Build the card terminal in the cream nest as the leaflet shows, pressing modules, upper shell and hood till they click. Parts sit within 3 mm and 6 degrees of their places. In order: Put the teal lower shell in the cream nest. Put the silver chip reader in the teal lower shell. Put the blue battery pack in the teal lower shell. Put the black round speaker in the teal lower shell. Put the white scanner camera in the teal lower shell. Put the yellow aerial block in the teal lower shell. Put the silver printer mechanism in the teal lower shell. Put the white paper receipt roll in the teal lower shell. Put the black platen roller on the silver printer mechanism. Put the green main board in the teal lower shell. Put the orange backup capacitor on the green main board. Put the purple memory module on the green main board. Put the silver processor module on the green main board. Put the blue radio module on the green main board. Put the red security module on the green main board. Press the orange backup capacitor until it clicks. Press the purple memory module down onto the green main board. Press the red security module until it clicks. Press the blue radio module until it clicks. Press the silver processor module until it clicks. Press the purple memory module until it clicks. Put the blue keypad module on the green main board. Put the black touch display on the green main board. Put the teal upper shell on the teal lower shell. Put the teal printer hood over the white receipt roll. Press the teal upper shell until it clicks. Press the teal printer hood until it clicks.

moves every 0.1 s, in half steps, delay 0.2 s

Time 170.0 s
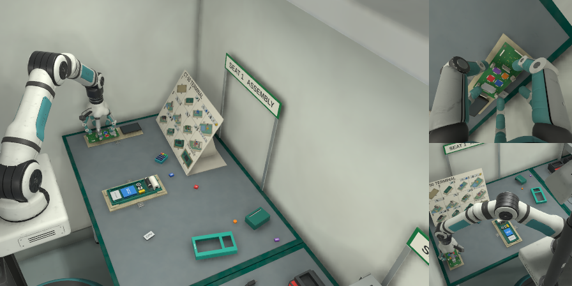C540 R388780604500600500482500598079t500453646i545485646m528538647r472538647l455485647e380658520

R501512496
R501524496
R500526498
R500520498
R501514496
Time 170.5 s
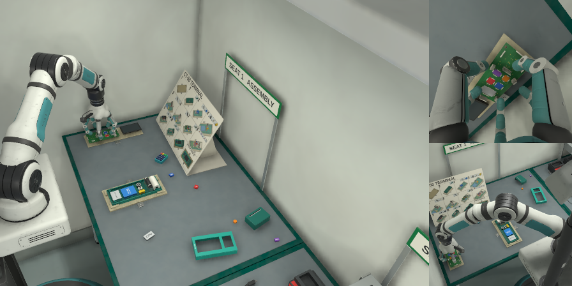C540 R388783604499600500482500598079t500453646i545485646m528538647r472538647l455485647e380659521

R501510496
R498504498
R498500498
hold
hold
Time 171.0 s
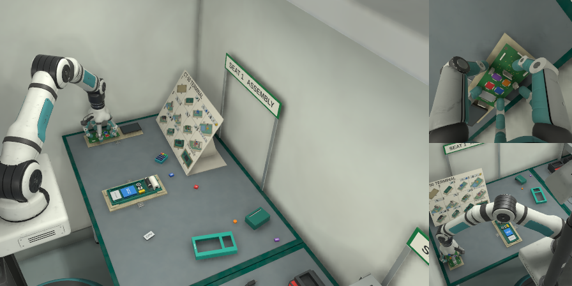C540 R388787604500600500482500598078t500453646i545485646m528538647r472538647l455485646e381662522

Rt500503500i497501500m498497500r502497500l503501500
Rt500506500i494502500m496494500r504494500l506502500
Rt500509500i491503500m494491500r506492500l509503500
Rt500511500i489504500m493490500r507490500l511503500
Rt500511500i489504500m493490500r507490500l511503500
Rt500503499i497501499m497495498r502498499l502501499
Rt500509496i491503496m492487494r505493496l509503496
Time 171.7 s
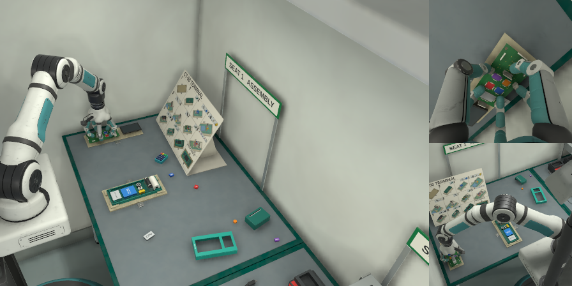C540 R388787603500600500482500598063t500460647i537488647m523532647r477531647l463488646e381662522

Rt500516493i485505492m486479489r510486492l516506492
Rt500518492i483505491m485477488r511484491l519507491
Rt500518493i487504494
hold
Rt500517494i486504494m485478489r512483491
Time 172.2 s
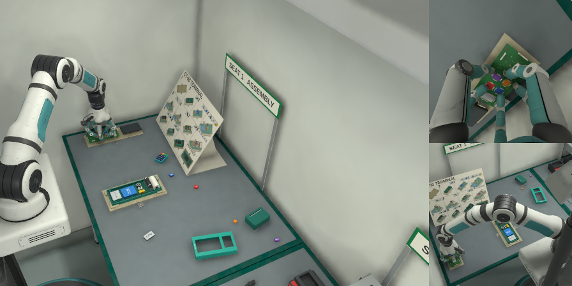C540 R388787603500600500482500598058t500461646i528491644m522531647r480528646l467488645e381662522

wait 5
R500496498
R500490498
R498480498
R501466490
R507450479
R519444460
R531454433
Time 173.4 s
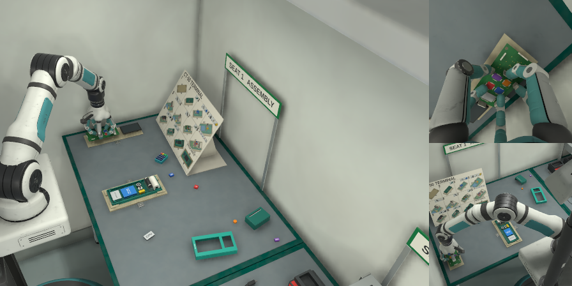C540 R389783603499600500482500598058t500461646i528491644m523531647r480528646l467488645e381659521

R541468417
R544482409
R544492407
R543496407
R543496407
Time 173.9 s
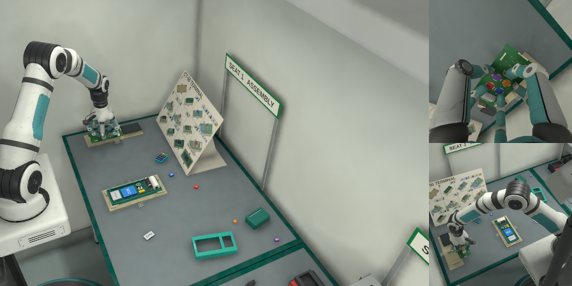C540 R396773588499600501482499598058t500461646i528491644m523531647r480528646l467488645e384643509

R544498407
R544498407
R544498407
R544498407
R544498407
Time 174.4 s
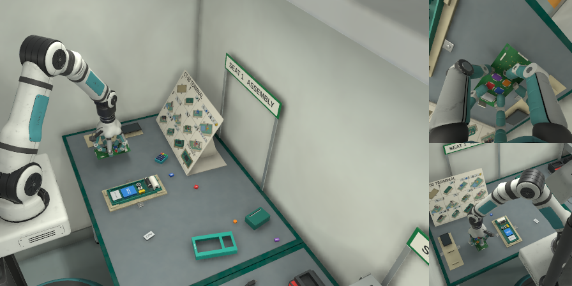C540 R410773560499600501482499598058t500461646i528491644m523531647r480528646l467488645e390633496

R544498407
R543498407
R542502409
R542508411
R536516422
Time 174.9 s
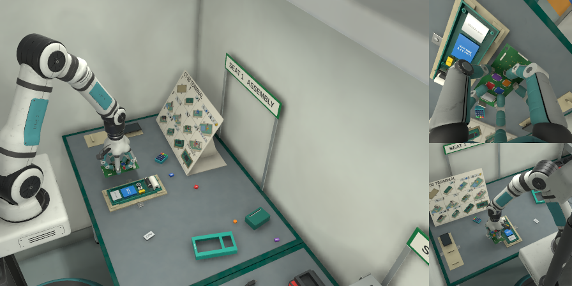C540 R423773535499600501482499598058t500461646i528491644m523531647r480528646l467488645e395627483

R528524439
R517528460
R509524479
R503516490
R499506496
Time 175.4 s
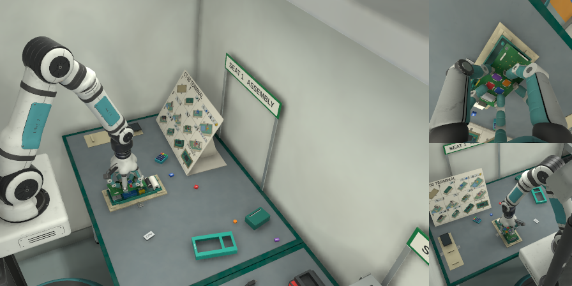C540 R432778517499600500482500598058t500461646i528491644m523531647r480528646l467488645e401627478

hold
hold
hold
R500504498502502498500
R500510498
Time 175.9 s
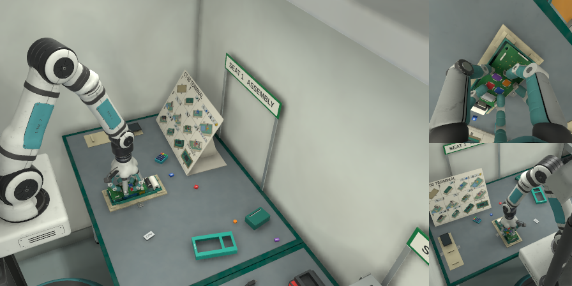C540 R433781516499600500482500598058t500461646i528491644m523531647r480528646l467488645e402628479

R500510498
R500508498
R498508498
R498506498
hold
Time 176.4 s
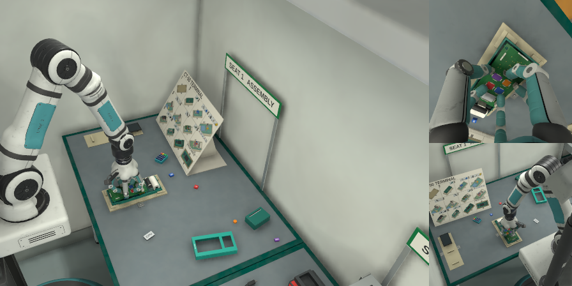C540 R433783516500600501483499599058t500461646i528491644m523531647r480528646l467488645e404629481

hold
Rm485479489
Rt500511496i493502497m489485493r507488494l512505495
Rt500501499i505498501m497496497r500499499l500501499
Rt500495500i514495502m503504499r494507500l491498501
Rt500494501i515495503m504505500r493509501l489498502
Rt500494500m505506500l489497501
Rt500497501i505498501m503503501r497504501l495499501
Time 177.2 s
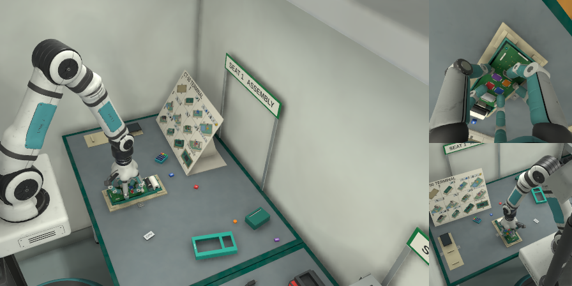C540 R433784516500600501483499599061t500459646i532490645m523532646r479529645l466488645e404630482

Rm501501500r499501500l497499500
Rt500501500l499500500
Rl500500499
R500496498l501500500
R500490498
R498482498
R498466498
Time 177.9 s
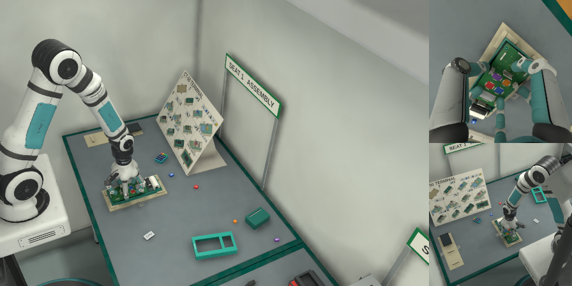C540 R433784516500600501483499599074t500455647i543486647m527537647r474537647l457486646e404629481

R498454498
R501450496
R500454498
R500464498
R498476498
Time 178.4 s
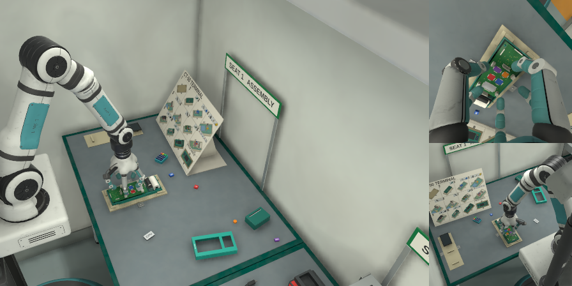C540 R433774516500600501483499599074t500455647i543486647m527537646r474537647l458486647e399625475

R498488498
hold
hold
Rl499500500
R500498498t500493502i509497502m504505502r496505502l490497502
Rt500479504i530491502m512517504r488517504l471491502
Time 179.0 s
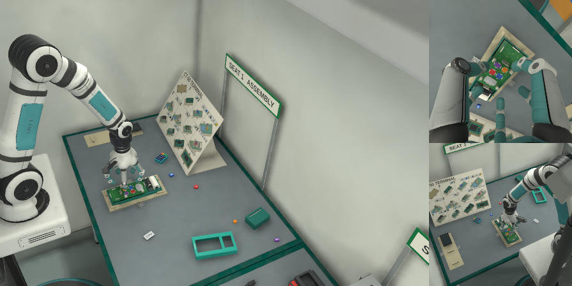C540 R433769516500600501483499599074t500455647i543486647m527537646r474537647l458486647e395622471

Rt500465502i548485496m520528502r479528502l452484496
Rt500466499i555482484m521530498r478530498l445482484
Rt500476496i542486481m515521496r485521496l464488486
Rt500488497l480494489
Ri510497491l490497492
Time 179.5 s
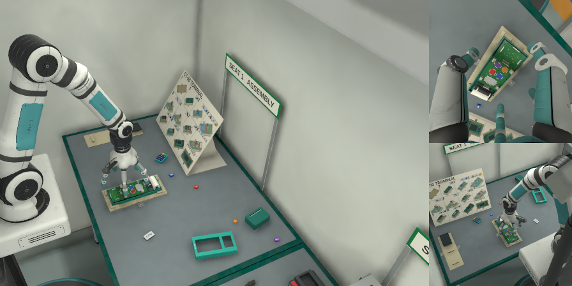C540 R433769516500600501483499599138t500422650i588472645m545562650r455562650l412471645e395622471

Rl492498493
Rt500505500i502499498m500499500r500499500
R504500497t500511500m497496500r503496500
R509500495500502500500t500512500m495493500r505493500l496498496
R511500493t500510499m494492499r506492499
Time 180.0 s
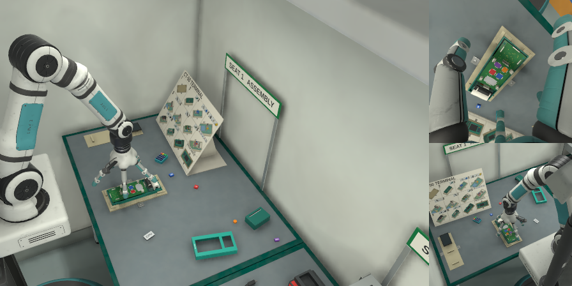C540 R433769516500600501483499599158t500411647i612464629m552572647r448572647l391465633e395622471

R513500494500502500500t500507499m494492499r506492499
R515500494500502500500t500505500m494492500r506492500
R517500492500502500500t500504500m494491500r506492500
R523502491500504500500t500504500m494491500r506491500
R530502490500504500500t500506500m493491500r507491500
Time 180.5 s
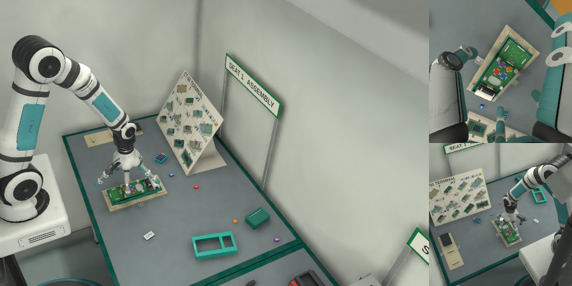C540 R436770515500600501485499599132t500427647i613463629m544561646r456560646l390464632e397623472

R530504490500504500500t500507500m493491500r507491500
R530504490500506498500t500507500m493491500r507491500
R534502490t500508500m493490500r507490500
R534502488500504500500t500508500m493490500r507490500
R536504489500506500500t500508500m493490499r507490499
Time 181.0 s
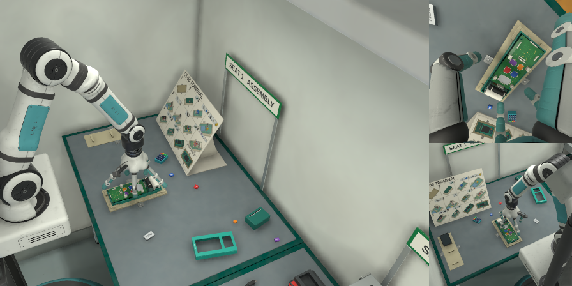C540 R444771513500600500489500599104t500436647i613463629m534547647r466547647l390464632e402625472

R536504489500506500500t500508500m493490494r507490494
R536504487500506500500t500509500m493491491r507490491
R536504487t500510500m494491488r506491488
R536504489500504498500t500511496m494492491r506492491
R536504489500506498500t500511492m494492495r506492495
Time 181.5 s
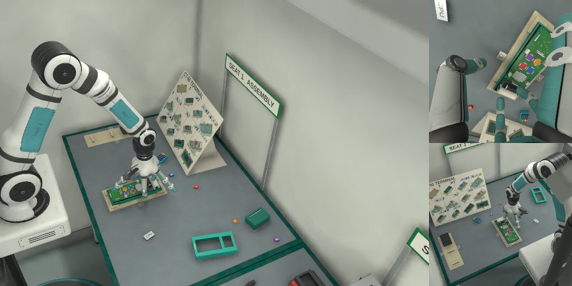C540 R454772511500600500494500600070t500448647i613463629m523532641r477531641l390464632e407627473

R536502489500506500500t500511489m494492498r506492498
R534502488500506500500t500510490m494491500r506492500
R536504489t500510494m496494500r503496500
R536504487500504500500t500509497m497496500r503496500
R536504487500506500500t500507499m497497500r503496500
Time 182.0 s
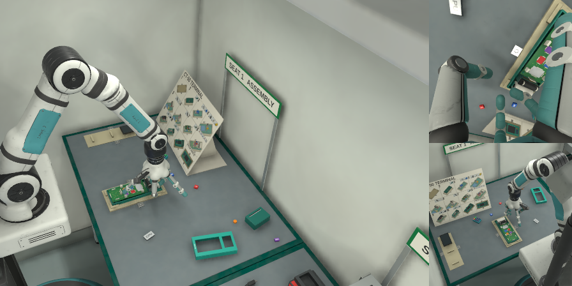C540 R464774508500600500499500600038t500466636i613463629m514519633r486519633l390464632e413630473

R534502488500506500500t500506500
R534504488500506498500t500505500
R536504489500504498500t500506500
R534504488500504500500t500503499m500499499r500499499
R534502488500506500500t500503498i499501501m498497498r502497498l498500498
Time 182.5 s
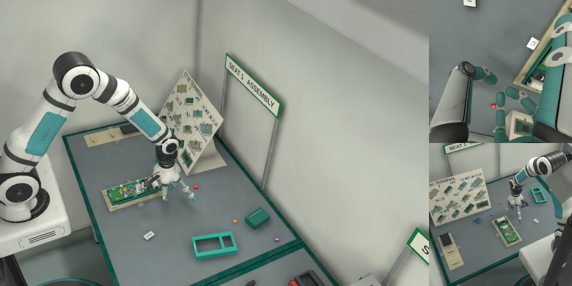C540 R473775506500600500503500600023t500477633i613463629m510515633r490514633l390464632e419633472

R536502489500506500500t500502500i500501500m500499500r500500499l497499497
R536504489500504500500i501500500r500501500
R534504488500504498500
R534504488500506498500
R534502488500506500500l497499497
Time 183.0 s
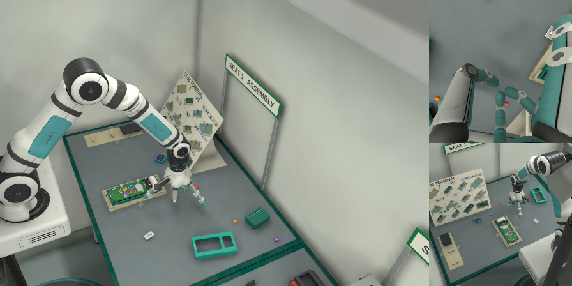C540 R484776503500600500508500600017t500482632i612464629m509513632r490513632l390464632e425637472

R534502490500504500500
R534504488500504500500
R534504488500506500500
R534504490500506498500
R534502490500504498500
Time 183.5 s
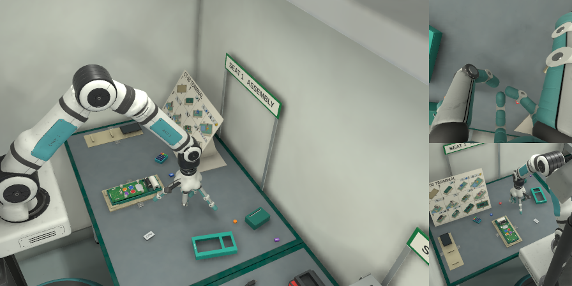C540 R494778501500600500513500599018t500483633i613463629m510513633r490514632l388464630e430641471

R532502488500504500500
R532504488500506500500
R532504490
R532502490500504500500
R532502490500506500500
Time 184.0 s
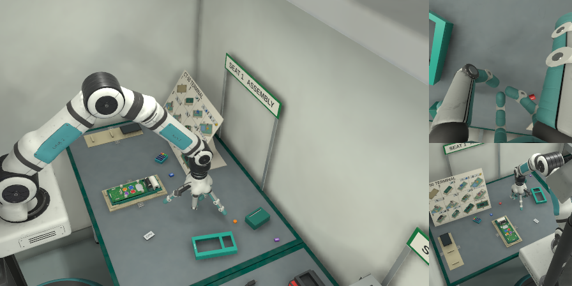C540 R503779498500600500518500598018t500483633i613463629m510513633r490514632l388464630e435646470

R536504489500506498500
R557508483500508498500
R584512477500512500500
R594514472500512500500
R590516474500512500500
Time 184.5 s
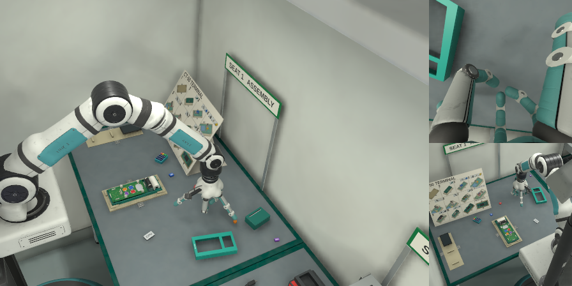C540 R515781496500600500523500597018t500483633i613463629m510513633r490514632l388464630e441653469

R576516478500512498500
R559518482500510498500
R536516489
R519516494500502498500
R506508497
